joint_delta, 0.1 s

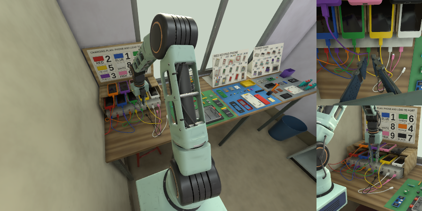R joints 7 37 15 98 -12 42 -1, 566 41 118, 8 1 -100, 25 -97 1, 18. Torso joints 372. Base. Camera -5 110 707, 64 -22 -74, -32 -95 0

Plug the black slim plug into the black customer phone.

R529491506548497468461500
